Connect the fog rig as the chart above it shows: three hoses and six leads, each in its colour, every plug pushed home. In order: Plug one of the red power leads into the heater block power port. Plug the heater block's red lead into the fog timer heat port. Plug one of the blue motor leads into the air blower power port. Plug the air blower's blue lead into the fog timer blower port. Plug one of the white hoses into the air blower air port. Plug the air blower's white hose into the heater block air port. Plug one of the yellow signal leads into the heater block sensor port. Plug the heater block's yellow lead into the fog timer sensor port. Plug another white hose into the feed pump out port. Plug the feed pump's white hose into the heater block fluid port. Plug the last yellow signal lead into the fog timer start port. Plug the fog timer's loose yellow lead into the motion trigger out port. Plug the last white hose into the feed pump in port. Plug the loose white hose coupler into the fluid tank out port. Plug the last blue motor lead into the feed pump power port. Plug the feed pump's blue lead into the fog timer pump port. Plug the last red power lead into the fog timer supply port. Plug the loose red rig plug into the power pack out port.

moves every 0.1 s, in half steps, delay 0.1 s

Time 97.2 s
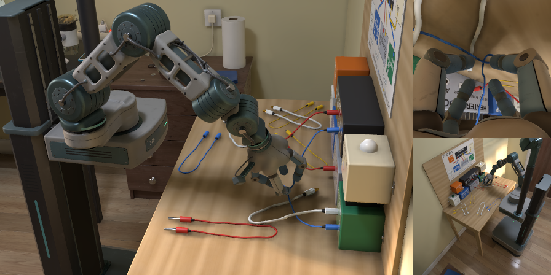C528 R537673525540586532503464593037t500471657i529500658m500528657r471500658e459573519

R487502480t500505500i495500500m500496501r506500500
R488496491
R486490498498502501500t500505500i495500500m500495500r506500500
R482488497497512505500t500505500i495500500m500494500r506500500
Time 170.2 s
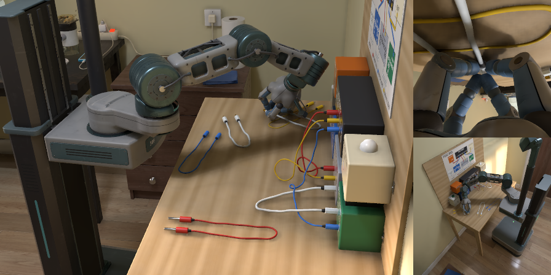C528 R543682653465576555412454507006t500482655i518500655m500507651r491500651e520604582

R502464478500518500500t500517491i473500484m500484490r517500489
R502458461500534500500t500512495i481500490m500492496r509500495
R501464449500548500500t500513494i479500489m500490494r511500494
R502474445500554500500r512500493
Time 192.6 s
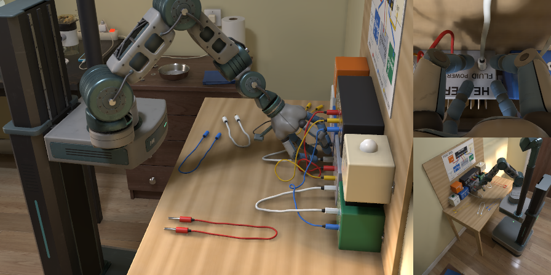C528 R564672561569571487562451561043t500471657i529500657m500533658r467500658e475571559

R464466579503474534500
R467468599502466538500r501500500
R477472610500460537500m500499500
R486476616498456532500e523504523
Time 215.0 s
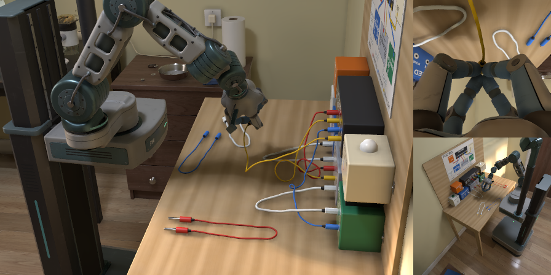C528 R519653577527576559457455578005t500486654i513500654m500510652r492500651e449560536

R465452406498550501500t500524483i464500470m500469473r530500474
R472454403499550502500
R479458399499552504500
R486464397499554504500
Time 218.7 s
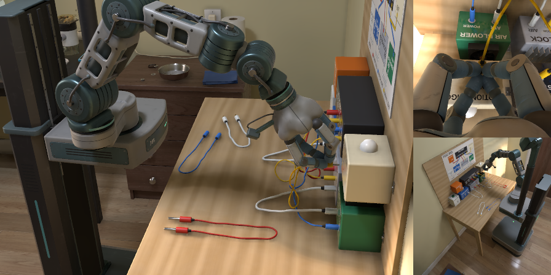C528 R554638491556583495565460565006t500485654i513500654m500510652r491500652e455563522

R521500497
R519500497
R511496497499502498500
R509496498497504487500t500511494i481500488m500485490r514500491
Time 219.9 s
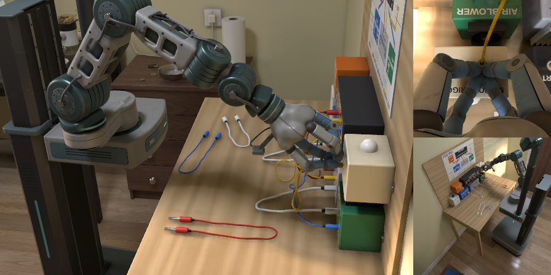C528 R559638490578561486555444562005t500485654i514500654m500509652r493500651e450563524

hold
hold
R500498500i464500470m500469474r529500475
R492502500t500517490i473500480m500478484r520500485
R488502499t500503498i493500495m500498498r500500499
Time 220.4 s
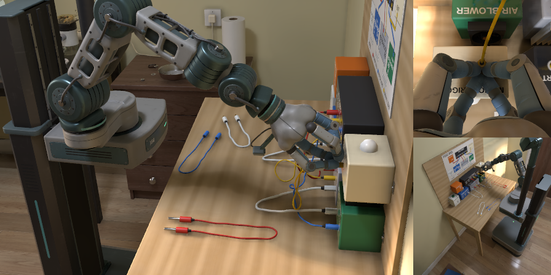C528 R559638490578561486555443562005t500485654i514500654m500509652r493500651e450563524

R485502500t500491503i509500503m500514505r484500506
R483500502t500489503i512500503m500515505r483500506
R481498501t500486504i517500504m500514504r484500505
R481490501i516500503m500509502r490500502
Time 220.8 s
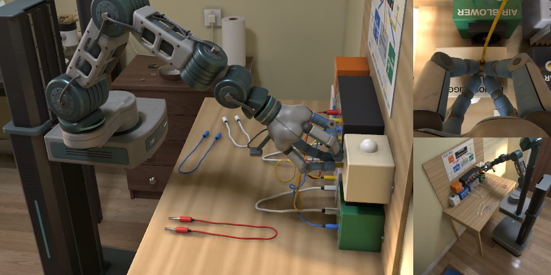C528 R557638490579560486554443562022t500478656i519500655m500519655r482500655e449563524

R478484506t500497500i506500501
R478482511i500500499
R481484516501498502500i497500499
R476484537501488502500m500501500e468494512
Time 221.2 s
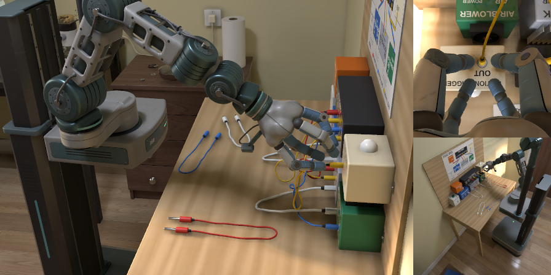C528 R552635491579560486554443562037t500471657i531500658m500528657r472500657e444561526

R467482562499480502500i499500500
R462484587499468502500
R464492602501458502500
R467498609501454504500
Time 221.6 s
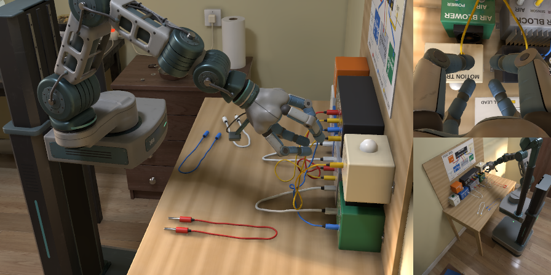C528 R546631504579561497546444569038t500471657i529500657m500528657r472500657e436558530

R468502613501452504500
R471506615499450504500
R472512613499450504500
R474514613499448504500
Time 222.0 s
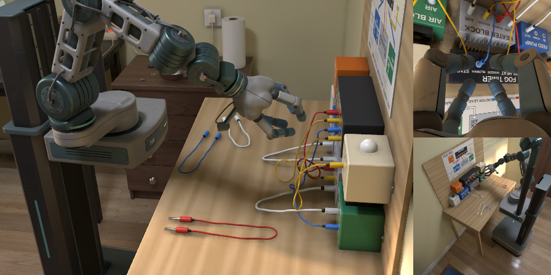C528 R539632528574563522522445581038t500471657i529500657m500529657r472500657e433556532

R475516616501448504500
R476520614499450504500
R476524614499450502500e536512503
R478526614499450502500e544516506
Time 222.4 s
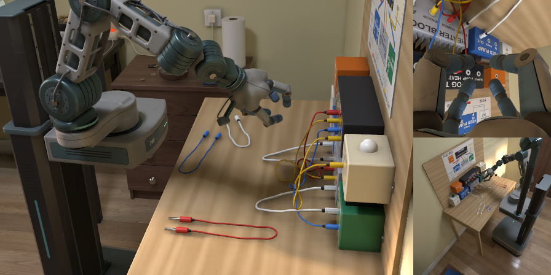C528 R533635553560565546493447584038t500471657i529500657m500529657r472500657e437557533

R478528612497450503500e551518511
R478530612497452503500
R479532610498452501500
R481536611498454501500
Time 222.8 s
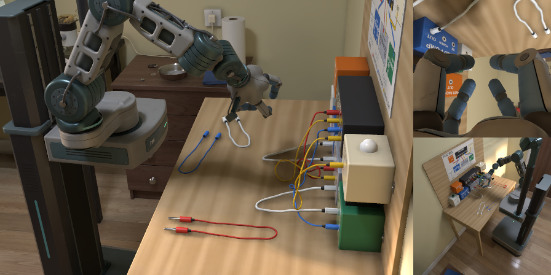C528 R528641577539567563464448578038t500471657i529500657m500529657r472500657e447560535

R481538609498456501500
R479540608498456501500
R479544608498456501500
R482548607498460499500e572536548
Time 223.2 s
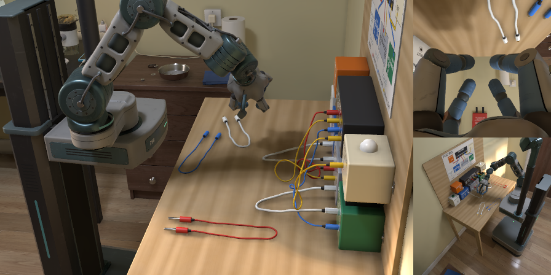C528 R523649601515569571441449562038t500471657i529500657m500529657r472500657e462564541

R482552605498462499500e567540553
R481556603498466499500e563540558
R482558597498472499500e556540561
R485554579498482499500
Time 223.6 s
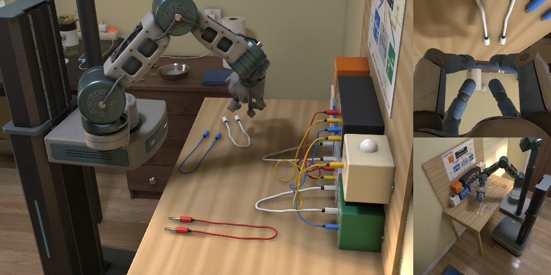C528 R518661624494570571426449544038t500471657i529500657m500529657r472500657e477573552

R487548557500490500500
R494534531
R498520516
R498508506
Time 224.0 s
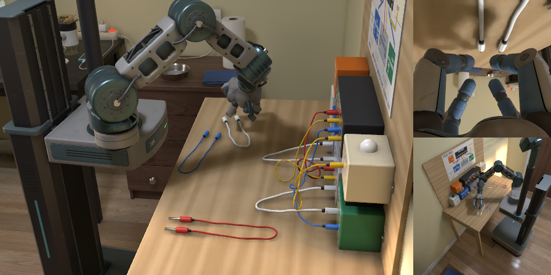C528 R516671637487571570422449536038t500471657i529500657m500529657r472500657e485579561

hold
R501500498
hold
hold
hold
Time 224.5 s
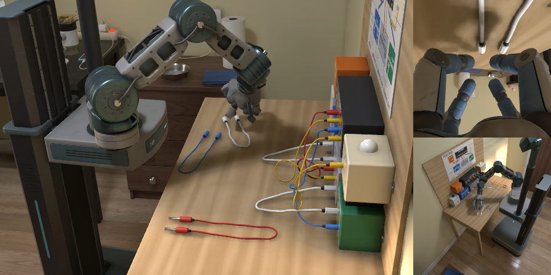C528 R516672637487571570422450537038t500471657i529500657m500529657r472500657e485580562

R500506508t500503499i496500498m500496498r505500498
R498514516499500498500t500511496i483500493m500483493r517500493
R496526524497502497500t500504499i493500498m500493498r507500498
R495534526496504499500t500511495i482500492m500482492r518500492
R497532518t500500501i501500501m500501501r500500501
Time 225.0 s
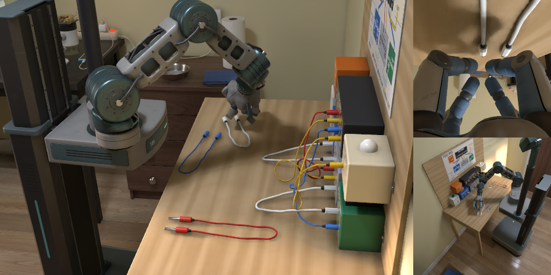C528 R515675640488571569422451538021t500479655i518500653m500518653r482500653e485581564

R500524508t500494503i509500505m500510505r490500505
R499518502i513500506m500513506r486500506
R500518500
R500516500
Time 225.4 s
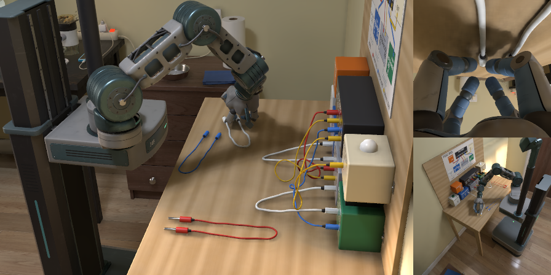C528 R515681643489572569422451539028t500475657i522500656m500523656r478500656e487584567

R500512500t500504500i497500500m500496500r504500500
R498512499
R500512500t500503501i497500501
R498512499t500497501i504500501m500496500r504500500
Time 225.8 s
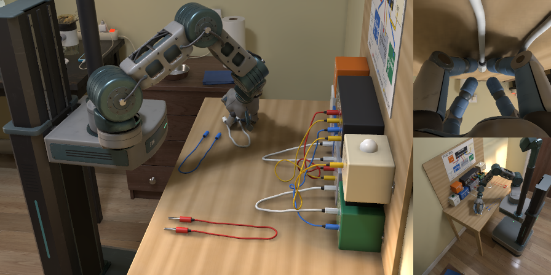C528 R515683643490572569422451539025t500479656i521500656m500522657r478500657e488585568

Rt500503499i495500498m500493497r507500497
R498514501t500514493i478500488m500477487r523500487
Rt500525485i464500475m500464474r536500474
Rt500527483i461500471m500467473r533500473
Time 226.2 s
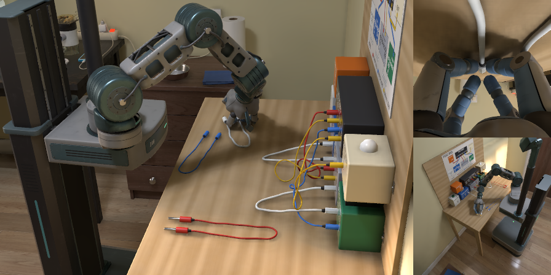C528 R515683643490572569422451539012t500481656i519500655m500512653r488500653e488585568

Rt500526483m500471476r529500476
Rt500525484
hold
R498508499
R498498499
R498488499
R500478500
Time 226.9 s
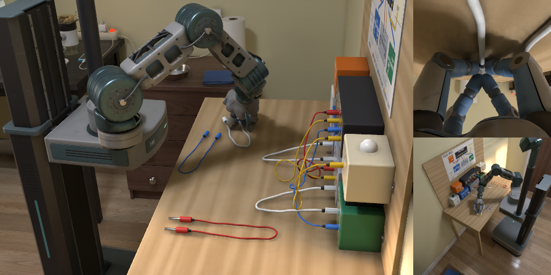C528 R515683643490572568422451539007t500482655i518500655m500508651r492500651e488585568

R503472497500502500500t500521488i468500478m500478483r523500483
R513464489500516500500t500515492i475500485m500484489r516500489
R522458479500532500500t500510495i482500491m500492495r508500495
R528460472500544500500t500511495i481500490m500490494r510500494
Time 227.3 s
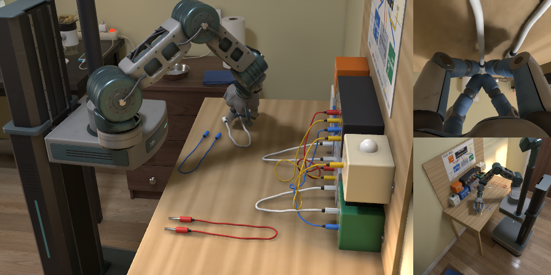C528 R516678642493572569424451543007t500482655i518500655m500509651r491500651e485581566

R533472469500552500500t500512494
R535484470500556500500t500515492i476500486m500485490r515500490
R537488471501556498500t500518490i472500482m500481487r519500487e447478498
R537492471501556498500t500521487i468500478m500478483r523500483
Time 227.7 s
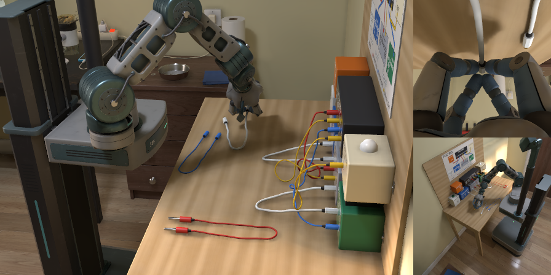C528 R524671636518572567444451567009t500482655i519500655m500509652r491500652e475573563

R537496471500556500500t500523486i465500475m500474480r526500480
R537498471500558500500t500525483i462500470m500471476r529500476
R539500471498558499500e482480528
R539500471498556499500t500525484i462500471e497482534
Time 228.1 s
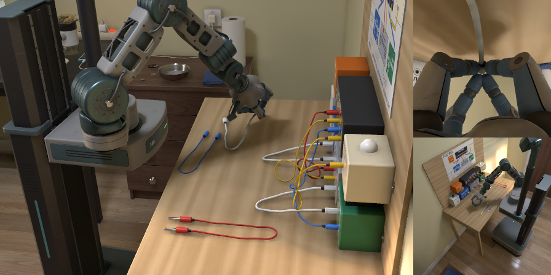C528 R533670629543572555476450584007t500482655i518500655m500508651r492500651e466570565

R545502473498556499500m500472477e506490541
R545502473498558499500e508500546
R547504473498558499500e516506550
R551506472498558499500e525514554
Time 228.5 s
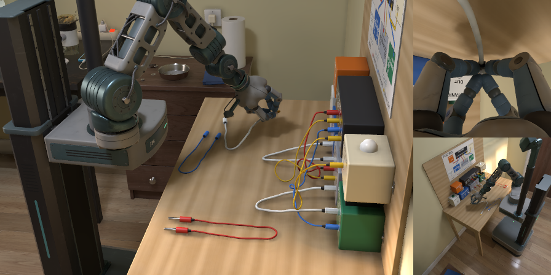C528 R542670622561572533512451586007t500483654i518500655m500508651r492500651e467567572

R558506470499558498500
R567510466499558498500
R574512464500556500500
R580516465500546500500
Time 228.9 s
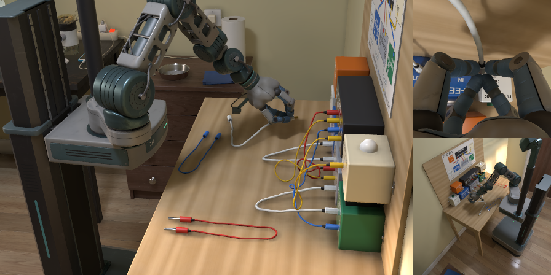C528 R554671614570572505545451574007t500483654i518500655m500508651r492500651e473572582

R578516471498532499500
R561514479498516499500
R545510487500506500500
R527506493
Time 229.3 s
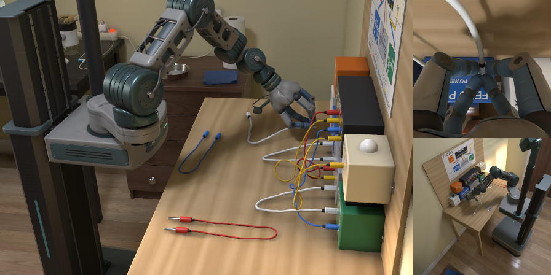C528 R570674608569572488562451561006t500483654i518500655m500508651r492500651e484579588

R516504496t500520488i468500478m500477483r523500483
R506502500t500515492i475500484m500484489r516500489
Rt500510496i483500491m500492495r509500495
Rt500509496m500492495r508500495
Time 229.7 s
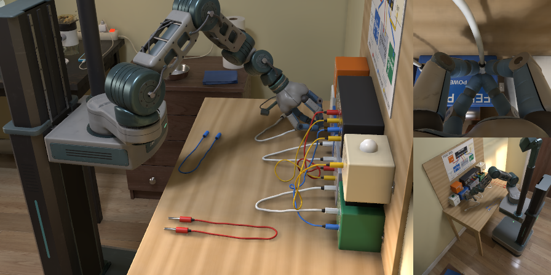C528 R574675607568572487563451560007t500482655i518500655m500509651r491500652e487581587

Rt500510495i483500491
hold
hold
R502502501
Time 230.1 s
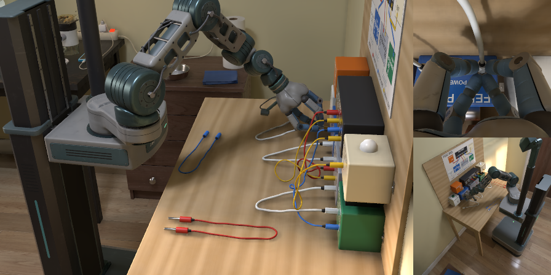C528 R574675607569572487563451560009t500481655i518500655m500510652r490500652e487581587

R506502500
R515502498
R522500496
R519500497
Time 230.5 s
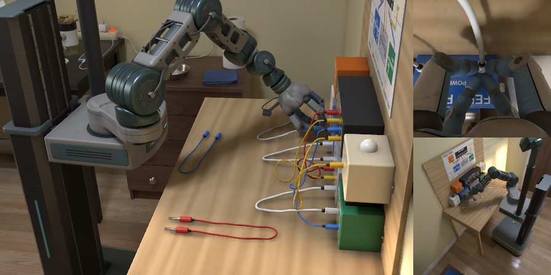C528 R576676606569572487563451560009t500481655i518500655m500510652r490500652e488582587

R513498497
R513498497t500514493i478500488m500487492r513500492
R516498496t500517491i474500484m500483489r517500488
R516500494t500519489i470500481m500479485r521500485
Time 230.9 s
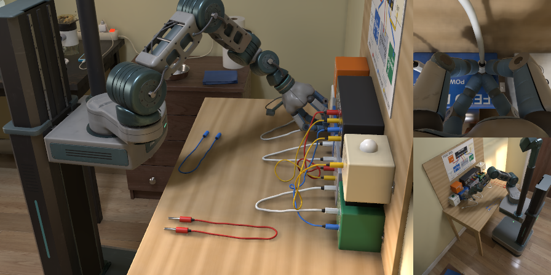C528 R578676606568572488563451561009t500481655i518500655m500509652r491500652e490582587

R519496491t500522487i467500477m500476482r524500482
R523498490t500524485i464500473m500473478r527500478
R526498488t500525484i462500471m500472476r529500476
R523500490
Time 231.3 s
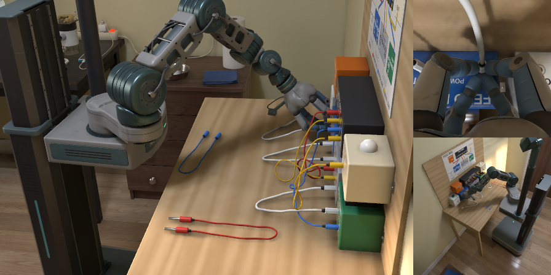C528 R580676606568572488563451561006t500483654i517500654m500508651r491500651e491582587

Rm500472476
hold
hold
R505502497t500521487i467500476m500475480r525500480
R496502501t500510495i482500489m500489493r511500493
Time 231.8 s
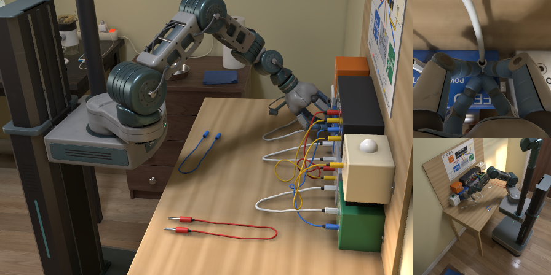C528 R580675606568573488563451561005t500484654i516500654m500508651r492500651e491583587

R491502502t500496502i501500501m500509504r491500504
R487502501t500491504i509500503m500516506r484500506
R485500500t500490504i510500504
R485498500t500487503i514500503m500516504r484500504
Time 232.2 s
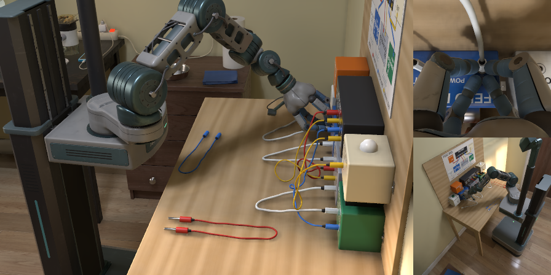C528 R579675606569572488563451560019t500479656i520500656m500517655r483500655e490582587

R485490502t500493501i511500502m500513503r487500503
R480484505t500498500i504500500m500511502r489500502
R477482508i499500500m500505501r495500501
R477482510500496500500m500499499r501500499
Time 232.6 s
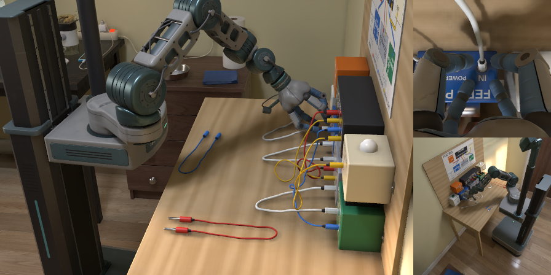C528 R575673607569572488563451560042t500470658i531500658m500532658r468500658e487580587

R469476523500482500500m500497499r503500499e467482483
R464470536498466499500
R465472546500454500500m500498500r502500500
R472480550500446500500
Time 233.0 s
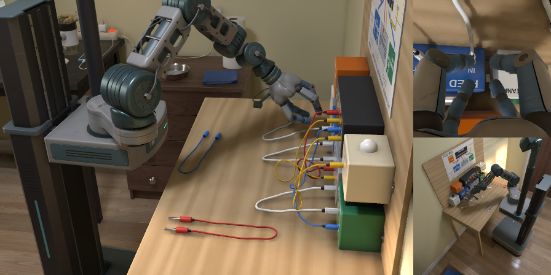C528 R568668613570571499551451571040t500471658i529500658m500530657r470500657e481576584

R478488550500444500500
R482492551500444500500
R488500553502444501500
R491506556502444501500
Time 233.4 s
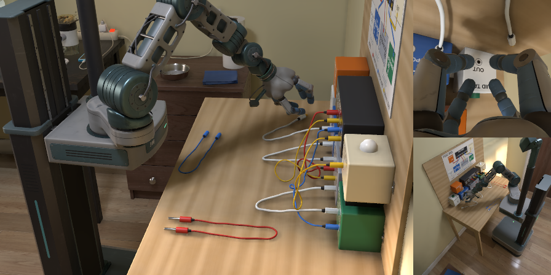C528 R563665625565571526519451585039t500471658i528500658m500529657r471500658e478571577

R496518553502452501500
R502530546502464501500
R506532531502480501500
R507522514
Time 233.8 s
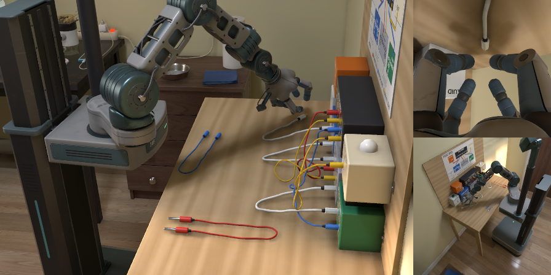C528 R563670636554571545493451587039t500471658i528500658m500529657r471500658e484573575

R503510505
hold
hold
hold
R505506503t500504499i495500499m500497499r504500499
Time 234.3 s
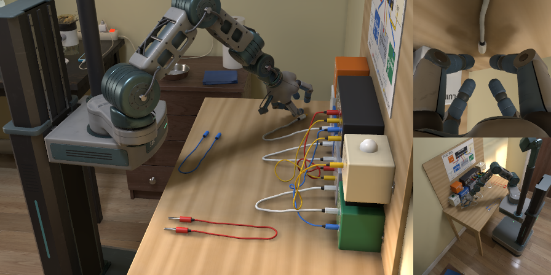C528 R563672637553571546491450586039t500471658i528500658m500529657r471500658e487575576

R512514509t500509496i487500494m500488495r512500495
R519528515t500504498i494500498m500495498r505500498
R518536517498498501500t500507497i489500495m500489495r511500495
R514530510t500499501i501500501m500501501r499500501
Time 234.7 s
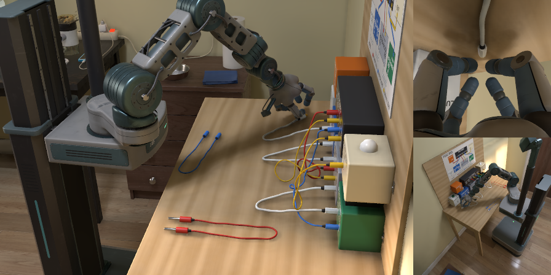C528 R566676639553571546491450586025t500477655i520500655m500521655r479500655e490578578

R507522506t500503499i495500498m500495498r505500498
R502518501t500495503i509500504m500507504r492500504
R500518500
R500516500m500507503
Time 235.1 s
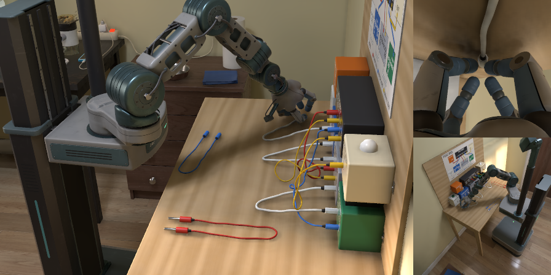C528 R567681640553572546491451587025t500477656i520500655m500521655r479500655e493582580

R500512500t500504500i498500501m500498501r502500501e499514502
R498512499
R498512499t500504500r505500500
R498512499t500498500i503500500m500496500r505500500
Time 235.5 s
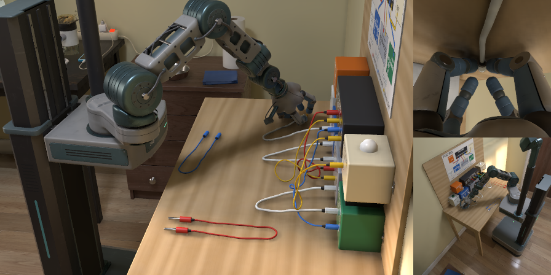C528 R567682640553571546491451587023t500479657i521500657m500522657r478500657e493584580

R500514500t500504498i493500497m500492497r508500497
Rt500516492i476500487m500476486r524500486
Rt500526485i462500474m500464473r536500473
R498512499t500528482i460500469m500468473r532500473
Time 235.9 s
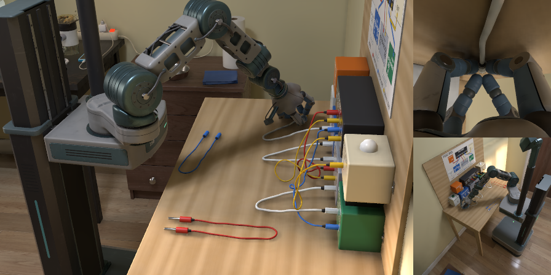C528 R567683640553571546491451587009t500482656i519500655m500510652r491500652e494584581

Ri460500470m500471476r529500476
Rt500526483i461500470r528500476
hold
R500508500
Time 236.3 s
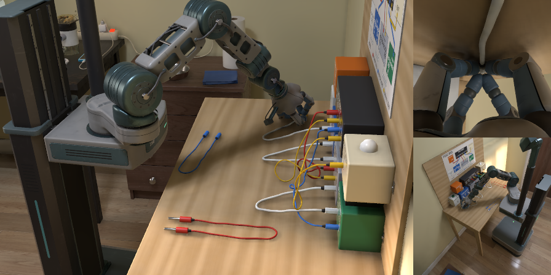C528 R567683640553571546491451587007t500483655i518500655m500509651r492500651e494584581

R500500500
R498490499
R498480499
R499474498500504500500t500521488i466500477m500477483r522500483
